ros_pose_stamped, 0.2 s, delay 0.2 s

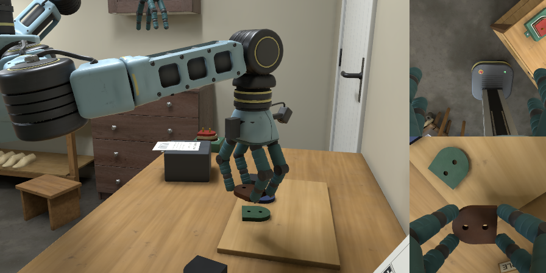R 326 -579 99, 0 0 -100, 7 -100 0, 38, tips 19 -27 131, 19 28 131, -19 28 131, -19 -29 131. L 527 156 386, 0 0 -100, 0 -100 0, 112, tips 19 66 131, 19 -66 131, -19 -66 131, -19 66 131. Base. Camera -64 -1004 335, 55 79 -25, 82 -57 0
right_pose: {position: {x: 0.3256, y: -0.5791, z: 0.0988}, orientation: {x: 0.999, y: 0.033, z: 0.002, w: 0.002}}
right_gripper: {position: 0.0384}
right_thumb: {thumb_x: 0.0187, thumb_y: -0.0270, thumb_z: 0.1307}
right_index: {index_x: 0.0186, index_y: 0.0276, index_z: 0.1312}
right_middle: {middle_x: -0.0186, middle_y: 0.0278, middle_z: 0.1310}
right_ring: {ring_x: -0.0186, ring_y: -0.0293, ring_z: 0.1312}
left_pose: {position: {x: 0.5270, y: 0.1560, z: 0.3856}, orientation: {x: -1.000, y: 0.000, z: 0.000, w: 0.000}}
left_gripper: {position: 0.1117}
left_thumb: {thumb_x: 0.0185, thumb_y: 0.0661, thumb_z: 0.1311}
left_index: {index_x: 0.0186, index_y: -0.0661, index_z: 0.1310}
left_middle: {middle_x: -0.0186, middle_y: -0.0661, middle_z: 0.1310}
left_ring: {ring_x: -0.0186, ring_y: 0.0661, ring_z: 0.1310}
base: {forward: 0.0000, left: 0.0000, turn_left: 0.000}

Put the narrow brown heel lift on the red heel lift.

right_pose: {position: {x: 0.3815, y: -0.4711, z: 0.1288}, orientation: {x: 0.972, y: -0.234, z: 0.000, w: 0.000}}
right_gripper: {position: 0.0237}
right_thumb: {thumb_x: 0.0187, thumb_y: -0.0243, thumb_z: 0.1303}
right_index: {index_x: 0.0186, index_y: 0.0226, index_z: 0.1306}
right_middle: {middle_x: -0.0186, middle_y: 0.0224, middle_z: 0.1300}
right_ring: {ring_x: -0.0186, ring_y: -0.0239, ring_z: 0.1305}
left_pose: {position: {x: 0.5273, y: 0.1558, z: 0.3854}, orientation: {x: -1.000, y: 0.000, z: 0.001, w: 0.000}}
base: {forward: -0.0002, left: 0.0001, turn_left: 0.000}
